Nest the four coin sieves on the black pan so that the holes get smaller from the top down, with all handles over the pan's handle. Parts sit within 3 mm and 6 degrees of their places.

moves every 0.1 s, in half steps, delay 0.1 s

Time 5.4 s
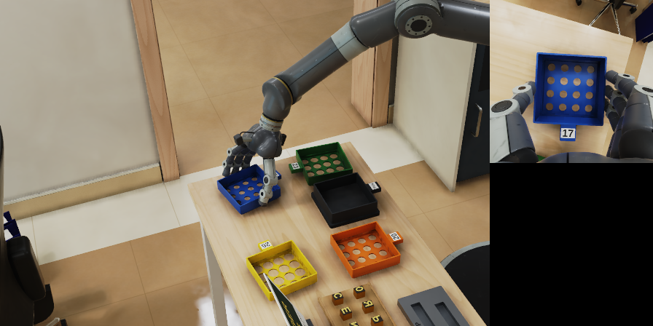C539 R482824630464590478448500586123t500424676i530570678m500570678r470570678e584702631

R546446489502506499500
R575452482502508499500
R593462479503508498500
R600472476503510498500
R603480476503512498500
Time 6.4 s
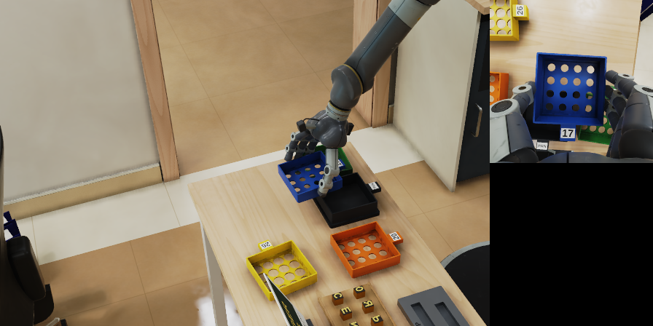C539 R526808619462592489464496593123t500424676i530569678m500570678r470570678e610665623

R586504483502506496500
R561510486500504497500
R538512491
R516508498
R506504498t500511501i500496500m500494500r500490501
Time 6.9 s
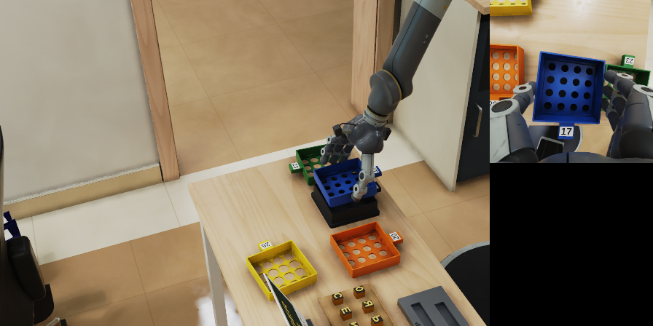C539 R546809615462592493469495595114t500428677i530564679m500566679r470569678e617658631

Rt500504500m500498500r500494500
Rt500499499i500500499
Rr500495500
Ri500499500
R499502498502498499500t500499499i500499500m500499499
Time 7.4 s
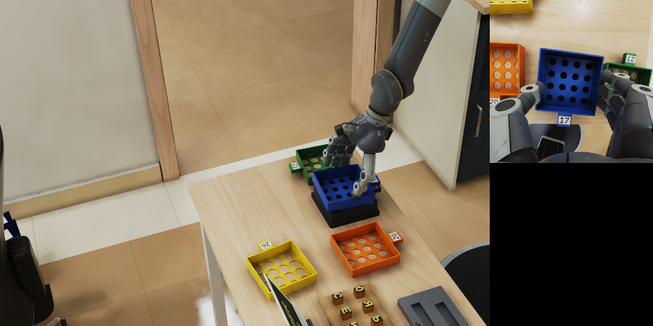C539 R546809615463592492469496595101t500437677i530561678m500561679r470565678e617658631

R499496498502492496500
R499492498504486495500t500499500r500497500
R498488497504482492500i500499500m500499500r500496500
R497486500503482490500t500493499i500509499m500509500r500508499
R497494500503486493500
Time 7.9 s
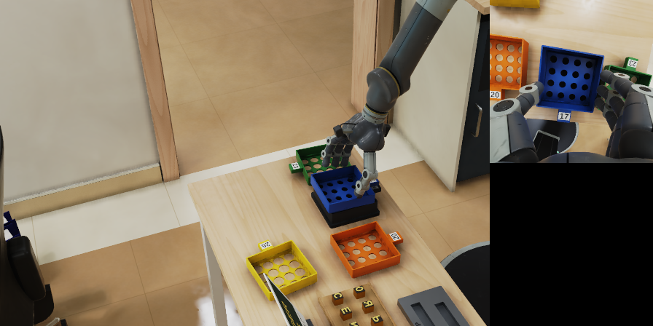C539 R546808615467594491460495591101t500435676i530560678m500560678r470560678e619658620

R498506497i500508500m500508500r500508500
R497512492t500497500i500503500r500503500
R495512489
R497514492497500502500
R501514502493500505500
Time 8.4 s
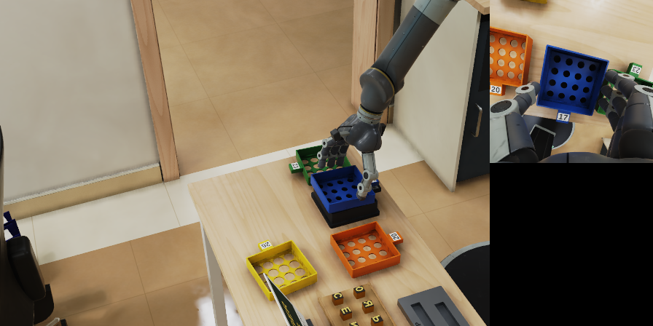C539 R545809613471595490454495589117t500429676i530569678m500569678r470569678e618659616

R503510508491500504500
R503506508492500503500t500501500r500498501
R502506506494500502500t500492500i500508500m500509500r500507501
Rt500490500i500511500m500512500r500510500
Rt500488500m500513500r500509500
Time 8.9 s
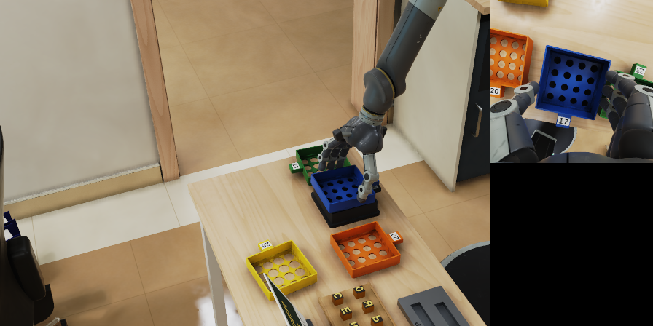C539 R546811614467593485454499589122t500426676i530571678m500572678r470572678e615660631

Rt500494500m500505500
Rt500499500m500499500r500501500
R501500502
hold
Rt500502500i500499500
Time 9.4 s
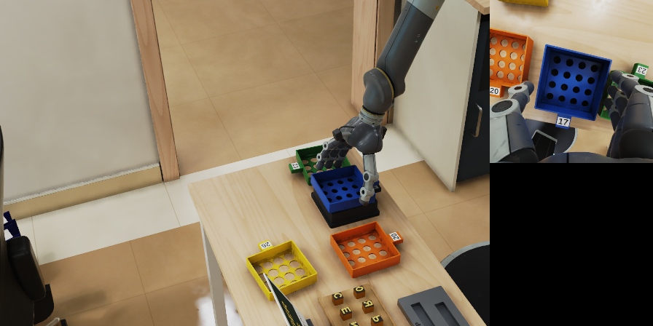C539 R546812614468593484454500589140t500417676i530580678m500581678r470580678e614660633

Rt500511500i500491500m500491500r500492500
Rt500503501i500499500m500499500r500499500
Rt500506502i500498501m500498501r500498501
Rt500501500i500495500m500495500r500496500
Ri500496500m500496500r500496500
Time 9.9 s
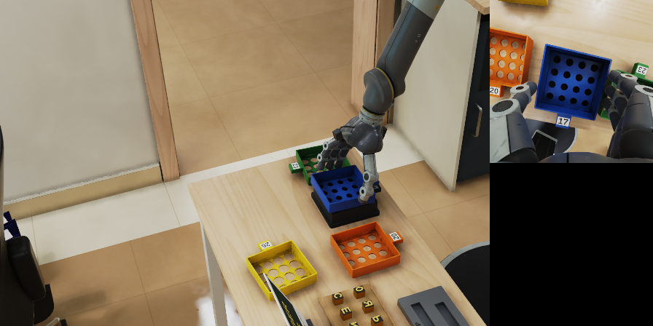C539 R546812614468593484454500589131t500423676i530577678m500577678r470577679e614660633

Rt500496499i500497499m500497499r500497499
Ri500497500m500502500r500497500
Rr500496500
Rt500507501m500496500r500498500
Rt500514502i500496501m500492501r500496501
Rt500506500i500500499m500497500r500499500
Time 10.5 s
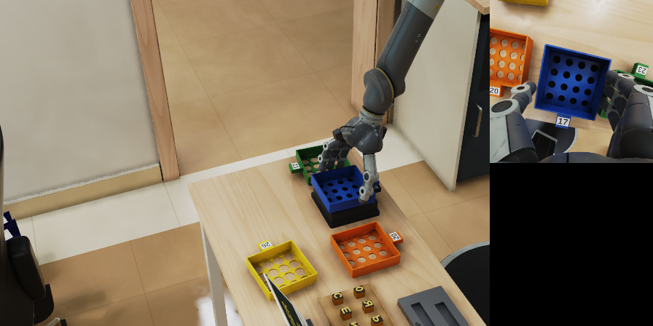C539 R546812614468593484454500589126t500423676i530569678m500573678r470570678e614660633

Ri500499500
Rt500507501i500498500m500494501r500496500
Rt500514502i500494501m500491502r500493501
R500492500t500515502m500490502
R500482500t500515501i500494500m500489501r500492500
R503482500503500498500t500510501i500496500m500491501r500493500
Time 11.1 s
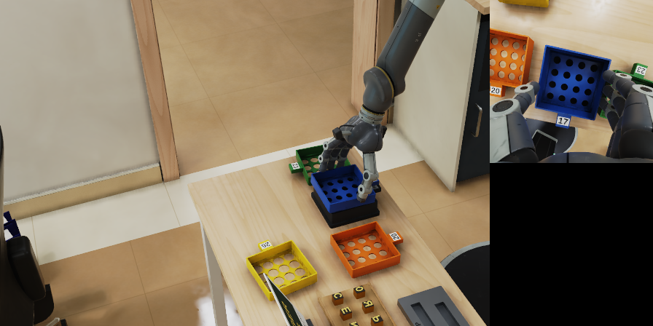C539 R546810614468593483454500589116t500431677i530564679m500570679r470567679e615659632

R504490499507500493500t500506500i500497500m500495500
R504490499510500490500t500491498i500508499m500503499r500507499
R506490501510500490500m500504499r500509499
R504494502507500493500r500507500
R501500502m500502500r500502500
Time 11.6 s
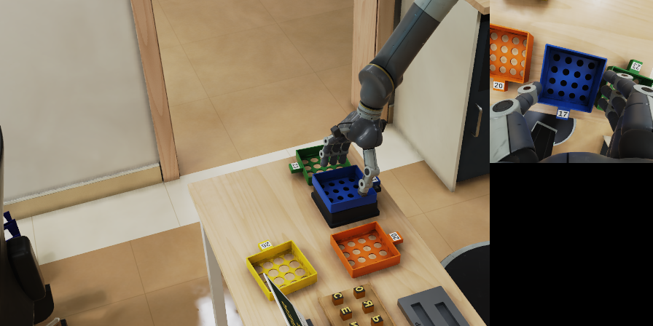C539 R547807615474596489454497589114t500431676i530567678m500568678r470569678e619658616

Ri500501500r500499500
Rt500499500
Ri500501500
Rt500490500i500509500m500508500r500509500
Rt500489500i500511500m500510500r500511500
hold
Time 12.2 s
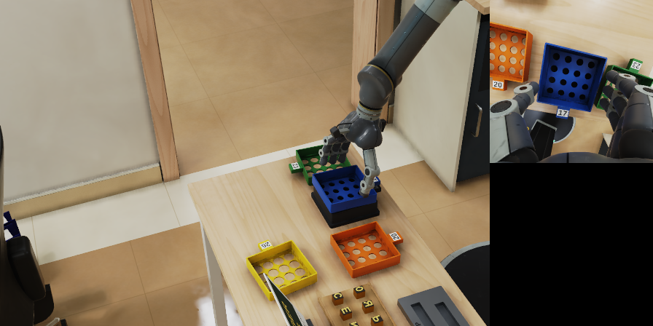C539 R547807615475596490454497589127t500424676i530574678m500574678r470574678e620659614

hold
Rr500501500
hold
hold
hold
R503496500498504504500
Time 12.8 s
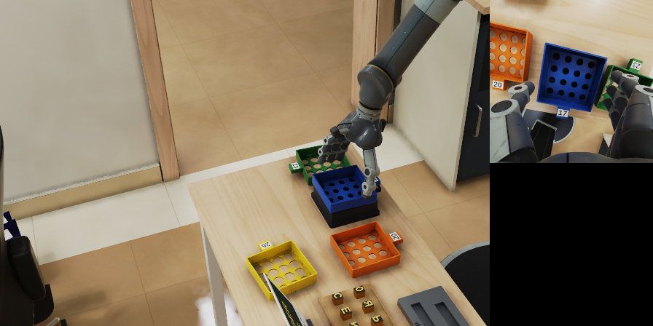C539 R547807615475596490454497589138t500418675i530580678m500579678r470580678e620659614

R506490501496508508500
R507490503496508508500
R506494501495506506500
R502496499495504503500
R501496502498504504500
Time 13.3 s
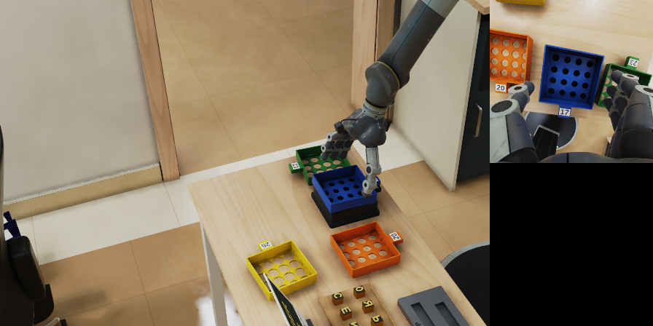C539 R548805615469594489459497591138t500418675i530580678m500579678r470580678e621656620

R503496500498504504500e503494518
R503502500496504505500e495498535
R502508499496504505500
R503504500496506505500
R503494500496506505500e497500586
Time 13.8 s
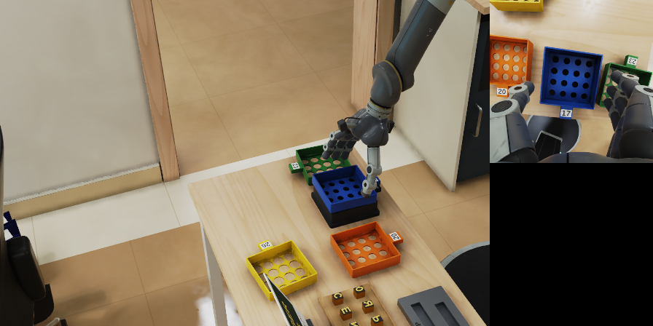C539 R548806615465593488463498593138t500418675i530580678m500579678r470580678e621655628

R503488505498504504500e504500583
R506498505497506502500e497508583
R504506502495508506500e489520588
R489510495494506509500
R480524492
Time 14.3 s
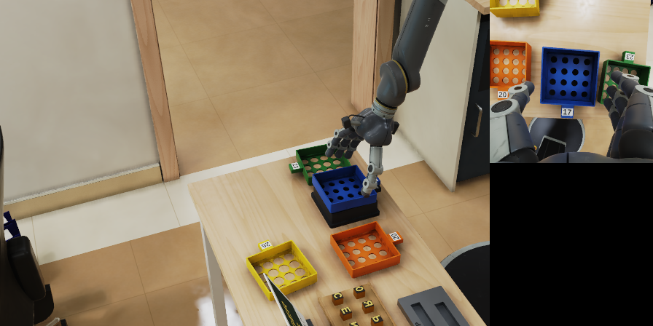C539 R550805616460591488469499595138t500418675i530580678m500579678r470580678e619657651

R476538490
R479542491
R487532495
R494514499498500501500
hold
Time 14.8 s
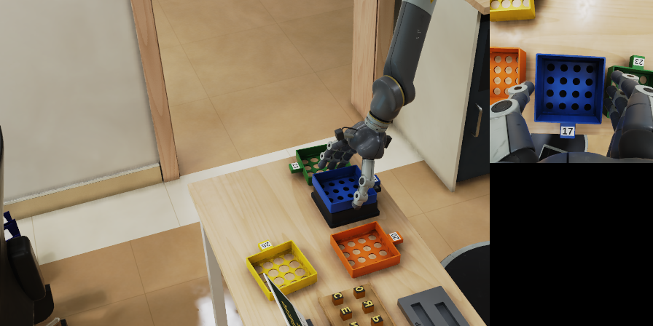C539 R544814614458590487470500595138t500418675i530580678m500579678r470580678e610667658

R500500500
hold
hold
hold
Rt500506500i500491500m500492500r500492500
Ri500489500m500490500r500489500
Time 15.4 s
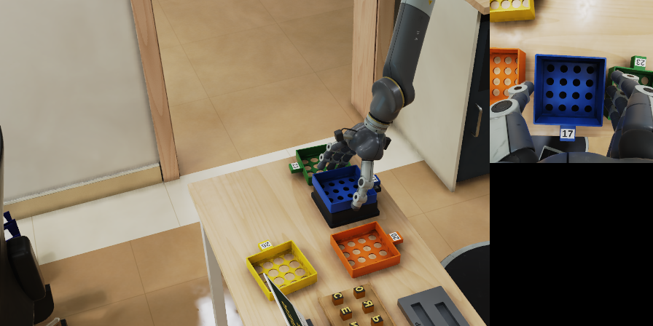C539 R544815614457589486470500595139t500418675i530580678m500579678r470580678e609668660

Ri500495500m500496500r500495500
Rt500498500i500497500m500496500r500496500
Rt500502501m500499500r500499500
Rt500509503i500494501m500495501r500495501
Rt500515503i500493501m500494501r500494501
Ri500493501m500494501r500494501
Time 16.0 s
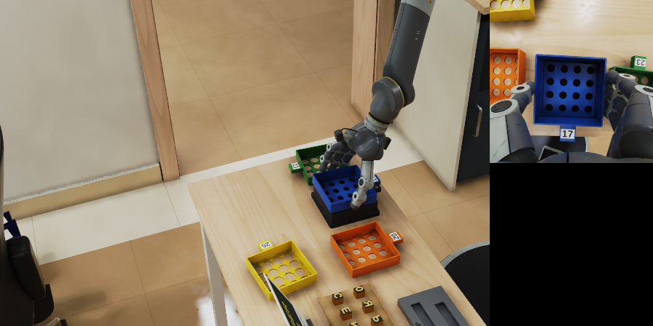C539 R544815613458589486470500595126t500422676i530570678m500571678r470571678e609668660

R498494501t500515502i500490501m500491501r500491501
R498482501
R505482504504500495500m500490501
R509490506509500491500e515466421
R500486503510500493500e513474432
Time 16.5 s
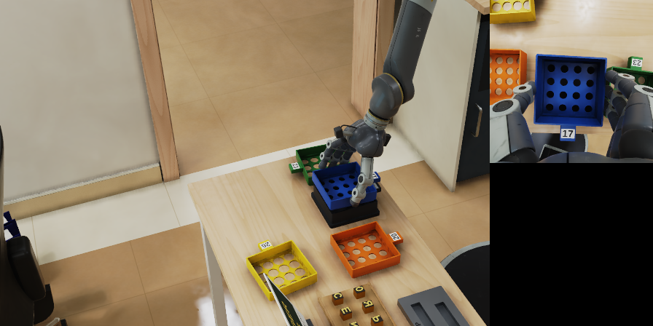C539 R545812614459590487470500595123t500424677i530569678m500570679r470570678e612665655

R495486503510500493500e507488475
R502490506509500491500e501502512
R508496504504500492500
R504498499502500496500
hold
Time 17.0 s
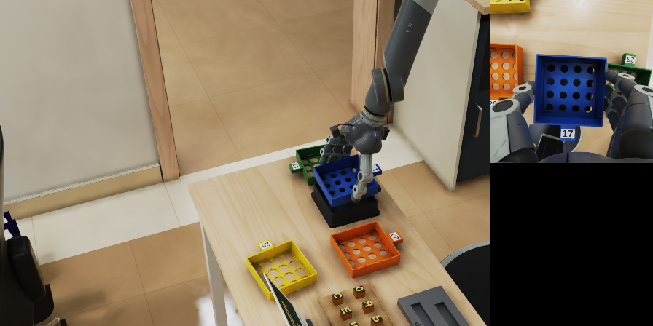C539 R545810615465594494470495595123t500424677i530569678m500570679r470570678e613662650

R502500499
R501500502
hold
hold
R499508496
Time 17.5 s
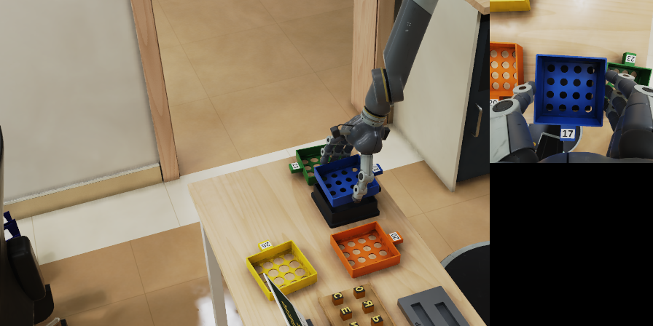C539 R545810615466594494470495595123t500424677i530569678m500570679r470570678e613662650

R500516493
R498518490498498501500
R495514489
R494510495497500502500
R498510501491502504500
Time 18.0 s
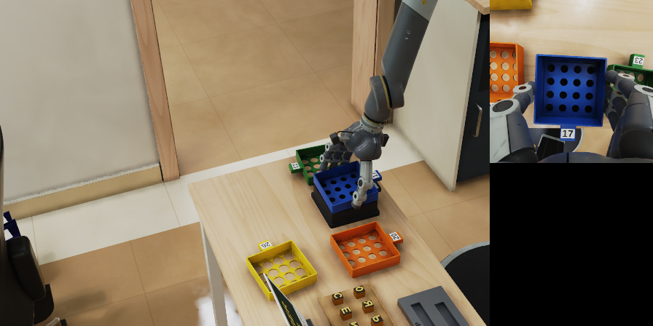C539 R544813613465593493469496595123t500424677i530569678m500570679r470570678e610664648

R503508505491500504500
R503506505492500503500t500512502i500492501m500492501r500492501
R502504503t500505500i500497500m500497500r500497500e499508523
R501502502t500499500i500501500m500501500r500501500e499502506
Rt500499500i500502500m500502500r500502500e498500501
